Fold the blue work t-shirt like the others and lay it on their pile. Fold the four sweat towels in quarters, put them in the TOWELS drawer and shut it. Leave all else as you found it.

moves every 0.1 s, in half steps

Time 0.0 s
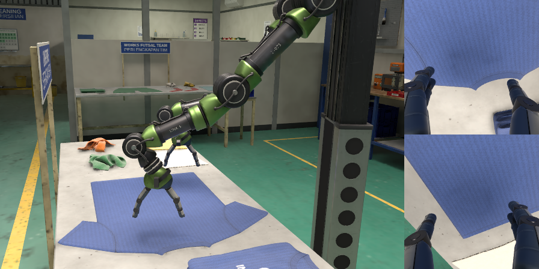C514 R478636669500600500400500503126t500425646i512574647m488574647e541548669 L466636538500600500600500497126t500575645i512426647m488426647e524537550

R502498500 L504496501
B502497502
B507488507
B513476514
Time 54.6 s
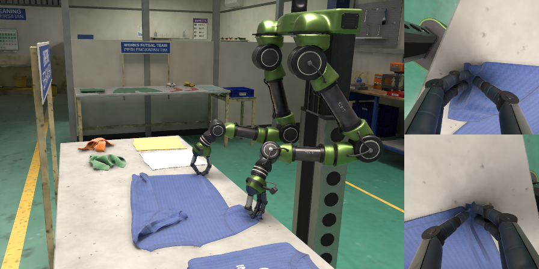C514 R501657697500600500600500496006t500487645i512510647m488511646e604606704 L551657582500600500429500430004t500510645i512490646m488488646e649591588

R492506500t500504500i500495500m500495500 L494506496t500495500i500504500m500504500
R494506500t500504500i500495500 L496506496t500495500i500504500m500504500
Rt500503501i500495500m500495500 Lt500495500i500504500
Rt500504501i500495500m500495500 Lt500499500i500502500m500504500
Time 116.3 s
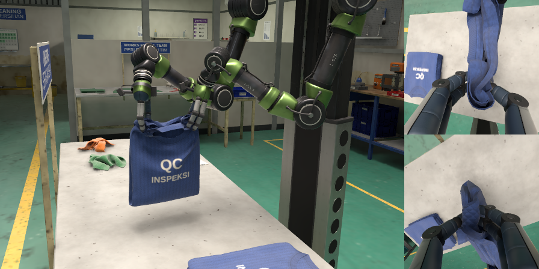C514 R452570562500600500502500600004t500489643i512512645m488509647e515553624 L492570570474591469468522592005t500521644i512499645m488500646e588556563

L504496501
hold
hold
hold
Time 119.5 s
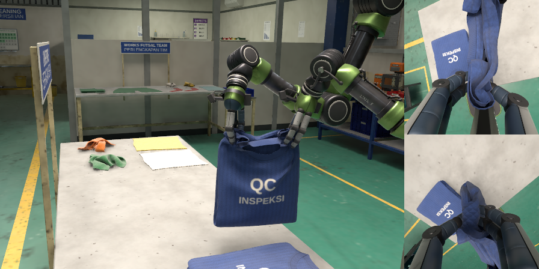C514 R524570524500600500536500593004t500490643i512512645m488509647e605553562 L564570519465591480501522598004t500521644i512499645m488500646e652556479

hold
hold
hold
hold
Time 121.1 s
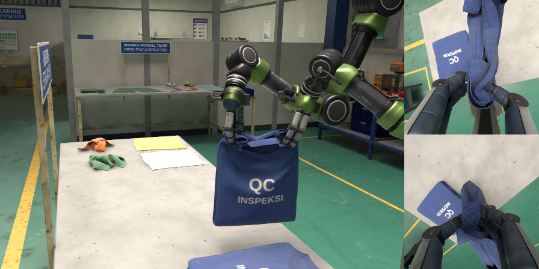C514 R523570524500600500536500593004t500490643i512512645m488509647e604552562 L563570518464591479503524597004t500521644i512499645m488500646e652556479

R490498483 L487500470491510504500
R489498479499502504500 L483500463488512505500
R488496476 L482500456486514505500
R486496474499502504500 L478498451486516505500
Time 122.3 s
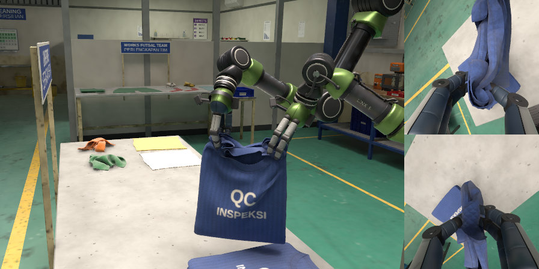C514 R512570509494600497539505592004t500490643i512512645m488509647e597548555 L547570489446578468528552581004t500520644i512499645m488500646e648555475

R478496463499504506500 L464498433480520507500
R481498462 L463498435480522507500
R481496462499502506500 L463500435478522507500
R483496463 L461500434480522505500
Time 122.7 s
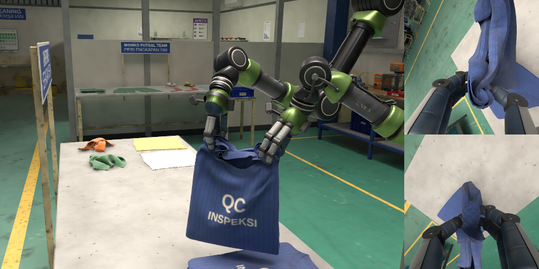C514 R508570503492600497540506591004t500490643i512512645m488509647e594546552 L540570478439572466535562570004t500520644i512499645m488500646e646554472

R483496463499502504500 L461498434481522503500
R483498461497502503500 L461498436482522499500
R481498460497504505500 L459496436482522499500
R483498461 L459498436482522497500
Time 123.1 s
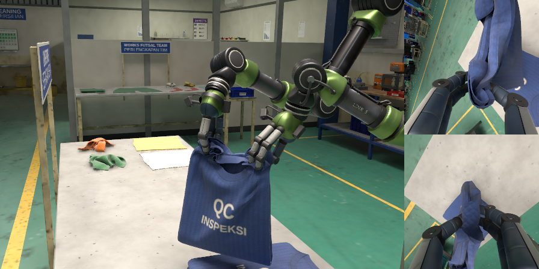C514 R504570496490599496542508591004t500490643i512512645m488509647e592544549 L532570467435568467544569557003t500520644i512499645m488500646e642553470

R484496459499504506500 L459496436482522499500
R486496459 L460498438482522499500
R486498459499502506500 L458498438482522499500
R486496459 L458498440482522497500i500516491
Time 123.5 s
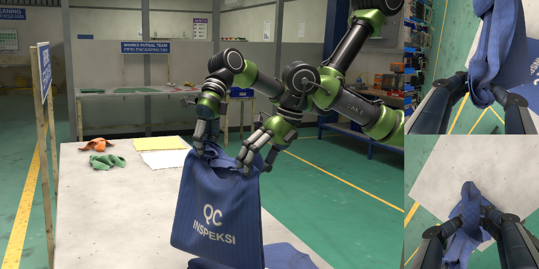C514 R501569488488599496543509590004t500490643i512512645m488509647e589541546 L524570456431565469551574543003t500520644i512499645m488500646e636551467

R486498459499502506500 L458496440482522497500
R487496462 L461498443484522498500
R489496462497502503500 L462498447484520498500
R490496466497502503500 L467498452486518498500
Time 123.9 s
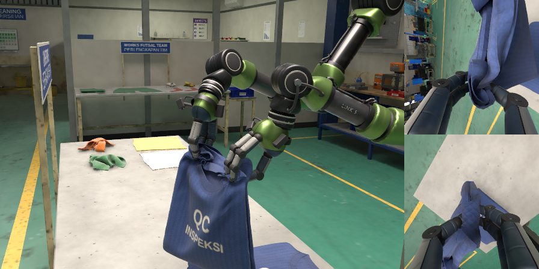C514 R498569482486599495543511590004t500490643i512512645m488509647e587539542 L517570446428564472557577529003t500520644i512499645m488501646e630548464

R491496469 L469496459486516498500
R492498473499502504500 L474496464488514499500
R493498478 L477496469490512499500
R496498483500502502500 L482498475492510500500
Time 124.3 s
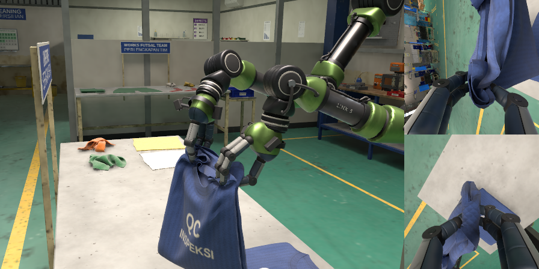C514 R496569477484599495544512589004t500490643i512512645m488509647e586537539 L512570440426562474559578519003t500520643i512499645m488501646e626545461

R498496485500502502500 L485496478494508500500
L493498486496506501500
R501498496
L502498500
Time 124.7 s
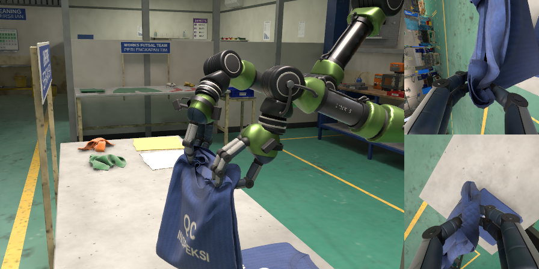C514 R496569475484599495544512589004t500490643i512512645m488509647e585536538 L510570437425561475560579516003t500520643i512499645m488501646e624544460

hold
hold
hold
hold
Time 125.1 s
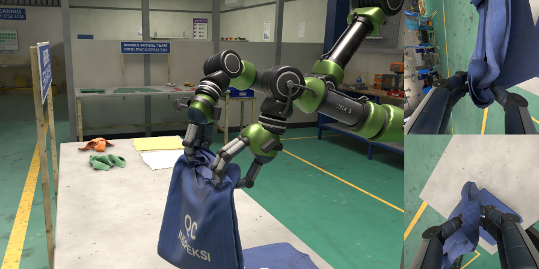C514 R496569475484599495544512589004t500490643i512512645m488509647e585535538 L510570437425561475560579516003t500520643i512499645m488501646e624544460

R501496502 L501498502
hold
hold
R503498503 L501496502498500500500
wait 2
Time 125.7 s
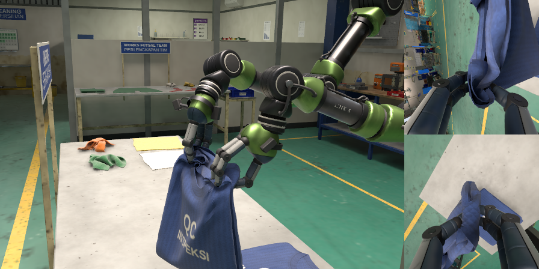C514 R496569475484598495544512589004t500490643i512512645m488509647e585536538 L509569438425561475560579515003t500520643i512499645m488501646e624544461

hold
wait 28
R504500501498504500500 L502500500498504500500
R506502501498508500500 L500504498496508499500
R510506502498512500500 L497508497495512497500
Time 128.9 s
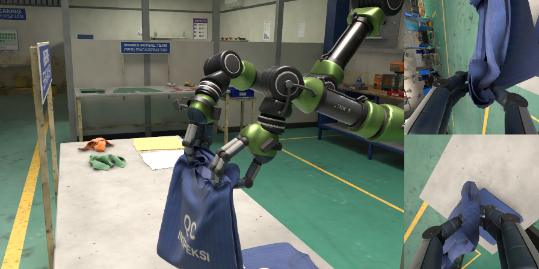C514 R496570475484599494546512588004t500490643i512512645m488509647e585536538 L509570438425562475560579513003t500520643i512499645m488501646e624544460

R512508501498516501500 L495510497493516496500
R514510502496518501500 L493510496491518496500
R514512502496520499500 L493512494491520496500
R516512502496520499500 L493512494491520496500
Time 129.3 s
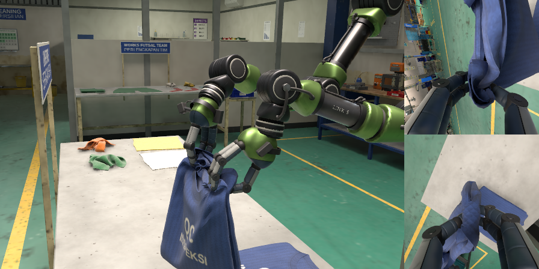C514 R498572476483598494555514583004t500490643i512512645m488509647e588538539 L508572437424562480563578504003t500520643i512499645m488501646e623543460

R514512502498520500500 L493512494491520496500
R514512502498518500500 L493512496491520496500m500519489
R514512502498518500500 L493512496491520496500
R514510502498516500500 L495510497491516496500
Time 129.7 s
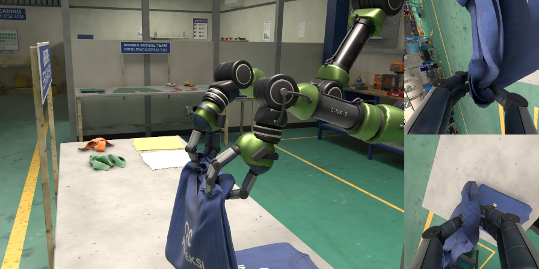C514 R500574476484598495564515576004t500490643i512512645m488509647e591540539 L506575436424564486565576492003t500520643i512499645m488501646e621542459

R512508501498514500500 L497506497493512496500
hold
L500500500498504500500
hold
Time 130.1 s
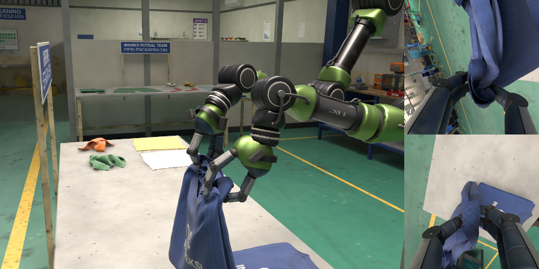C514 R501575475484599495568515572004t500490643i512512645m488509647e592541539 L505576436424564488566574486003t500520643i512499645m488501646e621541458

hold
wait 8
L500498500
R504498501 L498498500
R506498501 L494498500498500500500
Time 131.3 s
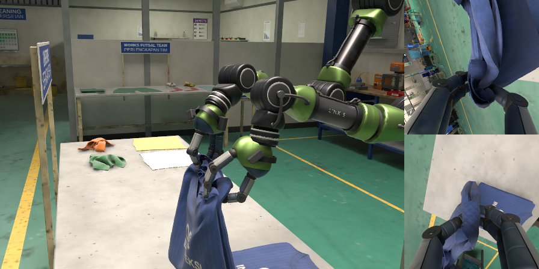C514 R501575475484599495568515572004t500490643i512512645m488509647e592541539 L505576435424564488565574486003t500520643i512499645m488501646e620541458

R508500500 L494498500
R508500500 L492500500
R508502500 L492500500496500501500
R510502501 L492502500
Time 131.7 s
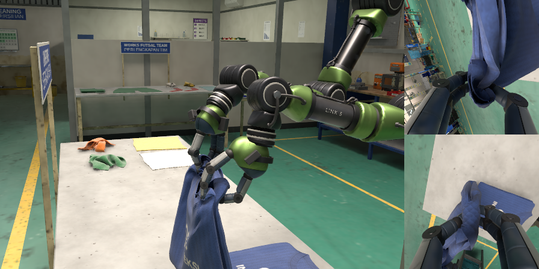C514 R502576475484598495568515572004t500490643i512512645m488509647e593541539 L503576435424564488566574485003t500520643i512499645m488501646e619540458

R510504501 L492502500496502499500
R510504501 L492504500496502499500
R511506499 L494506500
R512506501 L496506501496500499500
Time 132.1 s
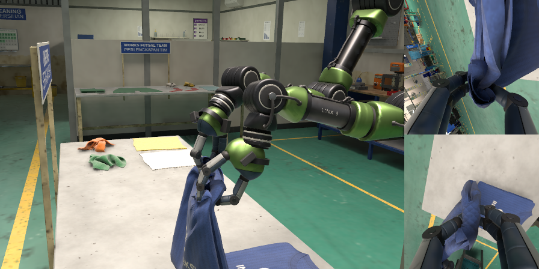C514 R503577475484599495568515572004t500490643i512512645m488509647e594542540 L501577435425564487566574483003t500520643i512499645m488501646e617538459

R512508501 L496506501
R512508503 L498508501496500501500
R512510503 L500510502
R514512503 L503512503
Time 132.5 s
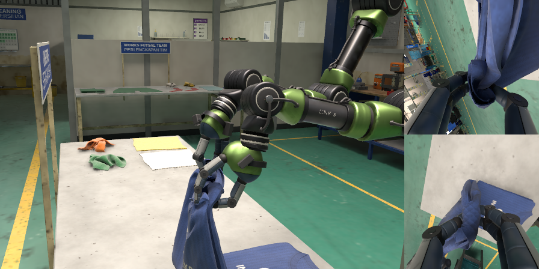C514 R505579475484598495568515572004t500490643i512512645m488509647e595543540 L500579435425564486566573482003t500520643i512499645m488501646e617538459

R513514505500498500500 L508514502500500500500
R511516505 L512516503
R509516506500496500500 L514518503502498500500
R511518507 L515518506
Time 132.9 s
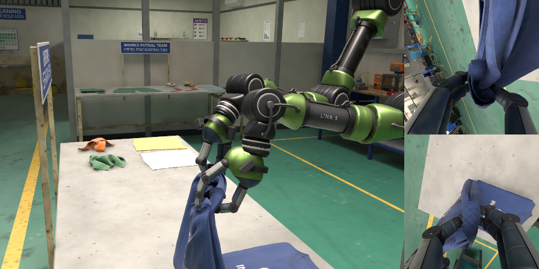C514 R506582476484599495567515572004t500490643i512512645m488509647e597544541 L501582436425564486566573483003t500520643i512499645m488501646e618539459

R511520507 L519520507502498500500
R513520507500498502500 L521520507502498500500
R513518507 L521518507502498500500
R515516508500496502500 L521516507504498501500
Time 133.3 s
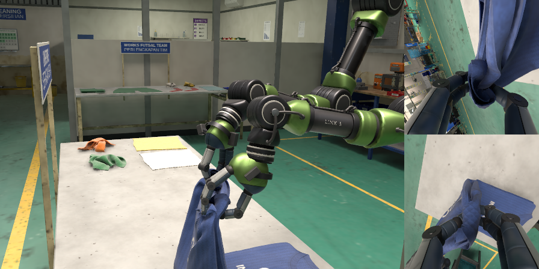C514 R508585477483598494566515573004t500490643i512512645m488509647e599546543 L504586437425564485566574485003t500520643i512499645m488501646e621541460

R515516508 L523518508504496501500
R516518508501496502500 L523516508504496501500
R516516508501496502500 L525516508504496501500
R518516509 L529516509506496501500
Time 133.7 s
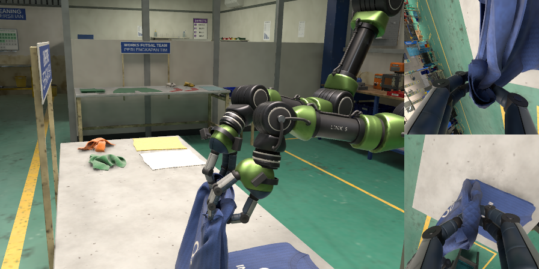C514 R510589478482598494564516575004t500490643i512512645m488509647e601548544 L508589438425564485566574488003t500520643i512499645m488501646e624544460

R520516509500496502500 L531516508506496501500
R520516511500496502500 L535516509506496501500
R520514511500496502500 L534514511506496501500
R522514512500496502500 L536516511504496501500
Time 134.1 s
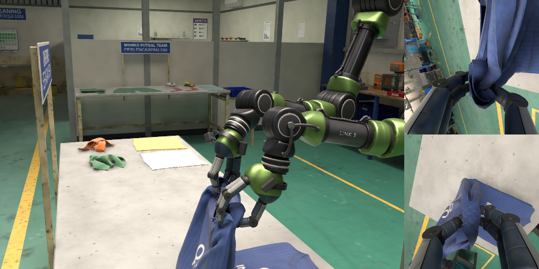C514 R513592479482598494562516577004t500490643i512512645m488509647e605550547 L513592439424564486565575493003t500520643i512499645m488501646e630547461

R522514510 L534514511504496501500
R522512510500496502500 L534514511504496501500
R520512509 L532510510504496501500
R518510511 L532510510504496499500
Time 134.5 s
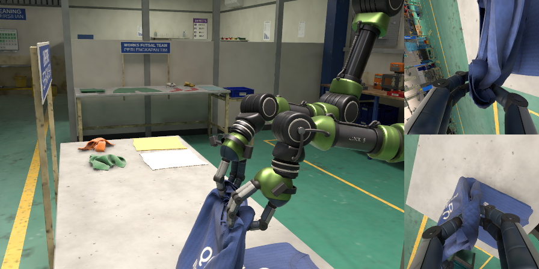C514 R516594481481598493560517578004t500490643i512512645m488509647e608552549 L519595441425564485565576496003t500520643i512499645m488501646e635550462

R518510509502498500500 L530508510
R516508508 L527508509504498501500
R515506508500498502500 L523506506
R513504507500498502500 L521506505504498501500
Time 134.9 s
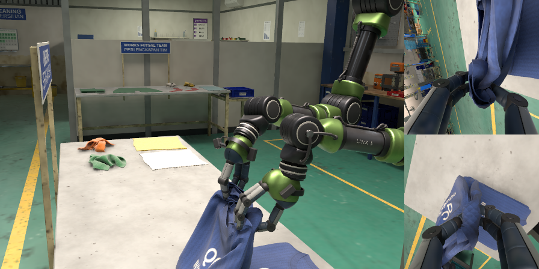C514 R519596482481598494559517579004t500490643i512512645m488509647e610553550 L523596442425564486565576499003t500520643i512499645m488501646e640552462

R513504507 L517504504
L513502505
hold
hold
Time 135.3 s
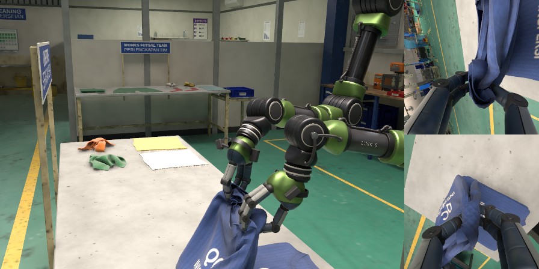C514 R520597483480598493559517579004t500490643i512512645m488509647e612553551 L525597443425564486565576500003t500520643i512499645m488501646e642553463

L502498500
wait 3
R507498504 L508498502
R511500505500498500500 L513498505500498500500
R519500507 L521498507
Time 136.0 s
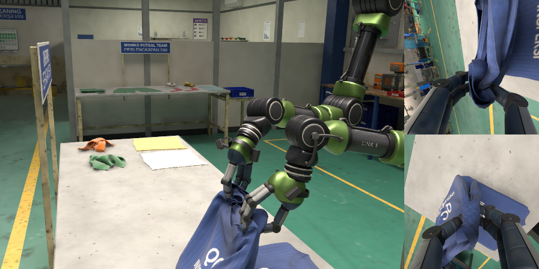C514 R521597483480598493559517579004t500490643i512512645m488509647e612554552 L526597443425564486565576501003t500520643i512499645m488501646e642553463

R522502510500498502500 L525498508500498498500
R526502511500498502500 L529500509500498498500
R526504511500496502500 L532502512501496496500
R530506512501496502500 L534502513
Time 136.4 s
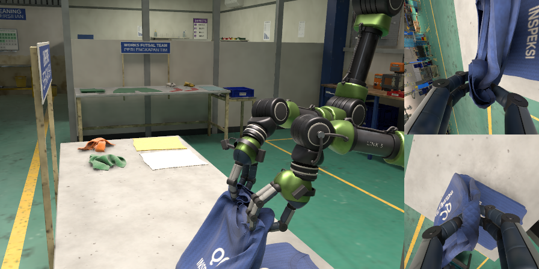C514 R524597485479598493557518580004t500490643i512512645m488509647e615555554 L530597445426565485566575502003t500520643i512499645m488501646e646555464

R531508514501496502500 L536504513501496496500
R533510515501496502500 L540506514501496496500
R535510515500496502500 L542506515501496496500
R537512516500496502500 L544508515501496496500
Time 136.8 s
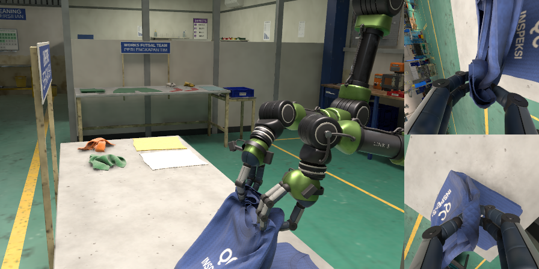C514 R530599487478597493555518582004t500490643i512512645m488509647e620557557 L537599447428567483567574504003t500520643i512499645m488501646e651556465

R537514516499496504500 L544508515503494497500
R536516513499496504500 L544510515503494497500
R532518512501496504500 L542510515503494497500
R530522512501496502500 L540514514
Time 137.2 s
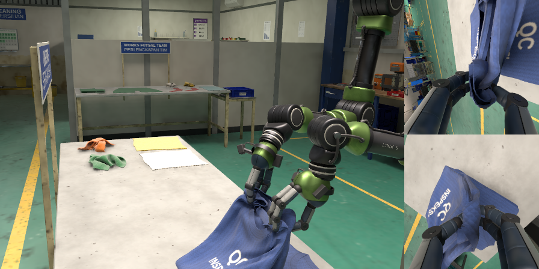C514 R536602489477597492552519583004t500490643i512512645m488509647e626558561 L544600449430569482569572507003t500520643i512499645m488501646e657558466

R528524511501496502500 L538516514
R530528512500496502500 L538522514500498498500
R528530511499496504500 L536526513
R528534511499496504500 L536530513502498500500
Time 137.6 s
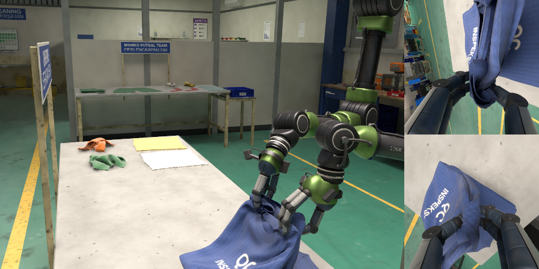C514 R540607491475597492550520584004t500490643i512512645m488509647e630559564 L550604452431570481569571509003t500520644i512499645m488501646e663559466

R526534511499496504500 L534532513
R527536509499496504500 L534536513
R525536508 L532538512
R525538508501496502500 L532540510502498500500
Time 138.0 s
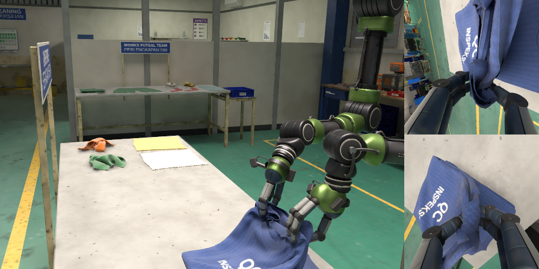C514 R544613492473596491548521585004t500490643i512512645m488509647e634559567 L555610454430569481569572510003t500520644i512499645m488501646e668559467

R524538510501496502500 L530540510
R523536508499496504500 L530540510
R525536508499496504500 L530538512
R524536510 L530538512
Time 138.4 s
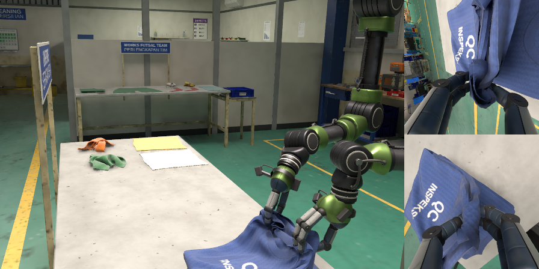C514 R548620494472596491545522586004t500490643i512512645m488509647e637560570 L560617455430569481569572511003t500520644i512499645m488501646e673560467

R522534510 L529538509
R523534508500498502500 L527538509
R523534508 L527538509
R521532507 L525534508
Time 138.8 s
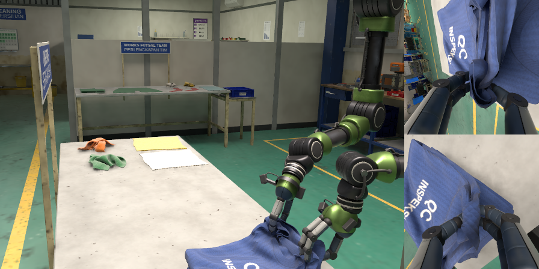C514 R552626495472595490544522587004t500490643i512512645m488509647e639560572 L565624457430569481569572511003t500520644i512499645m488501646e677560467

R519530507500498502500 L523532508
R517528506 L521530507
R515524506500498502500 L519528507
R513522505 L515524506
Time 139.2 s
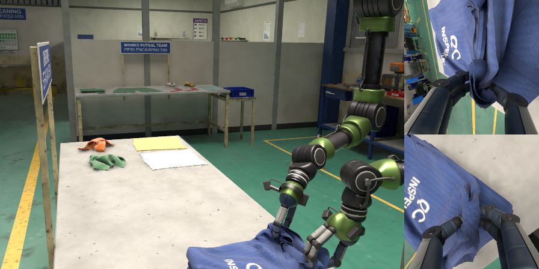C514 R554631496471595490543522587004t500490643i512512645m488509647e641560573 L568630458430569481569572511003t500520644i512499645m488501646e679560467

R512518503502498500500 L514522503
R510516502 L512518503
R508512502 L510514502
R506508501 L508508502
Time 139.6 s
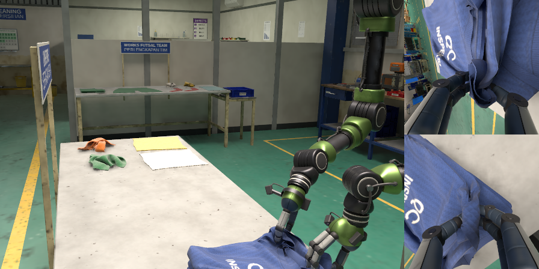C514 R556634497471595491543522588004t500490643i512512645m488509647e641560573 L570633459430569481569572511003t500520644i512499645m488501646e680559467

hold
R504500501
hold
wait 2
R503500503 L504500501500500498500
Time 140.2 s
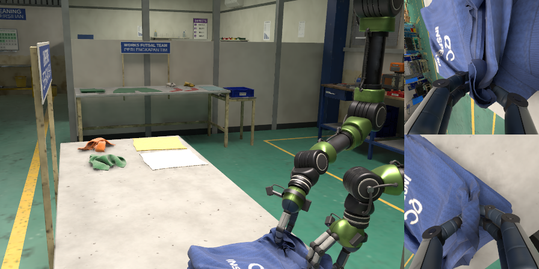C514 R556635497471595491542522588004t500490643i512512645m488509647e641560573 L570634459430569481569572511003t500520644i512499645m488501646e680559467

R507502504 L503500503501500496500
R513504507 L505502503501500494500
R515506506498502501500 L505502503502502492500
R516508508 L505504503500502492500
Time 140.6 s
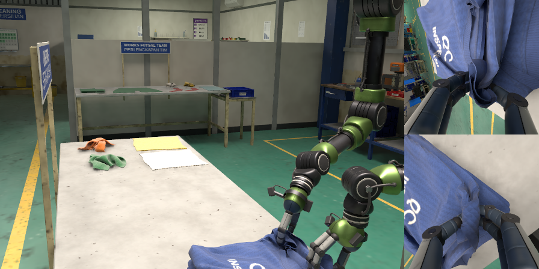C514 R558636498471595490543522588004t500490643i512512645m488509647e642559574 L571635459433572482571569511003t500520644i512499645m488501646e679560467

R516508508498504500500 L505504503500502492500
R518508509 L507504504501502490500
R516508508 L507504504501502490500
R515508506500502500500 L505504503500502492500
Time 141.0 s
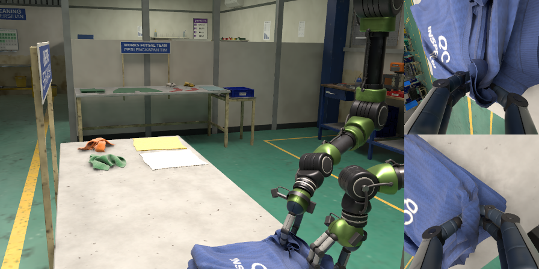C514 R560637499471595490544522587004t500490643i512512645m488509647e643559576 L571635460436575483575565510003t500520644i512499645m488501646e677560467

R511506505 L505504503500502494500
R509502504
L504500501500500498500
hold
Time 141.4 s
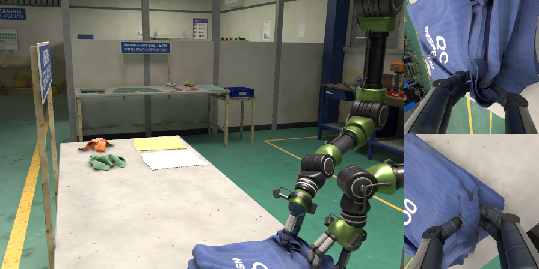C514 R562638499471595490545523586004t500489643i512512645m488509647e644559576 L572636460438577484576564510003t500520644i512499645m488501646e676560467

hold
R507498504t500521489i500484493m500479490 L513508499
R512496509t500513494i500490496m500488494 L521516499t500484495i500506496m500508494
R514494512501500496500t500496499i500504499m500504498 L523516500501500494500t500497499i500488500m500489499
R512496511502500492500t500485502i500513501m500516500 L518510501503500488500t500506502i500477502m500480500
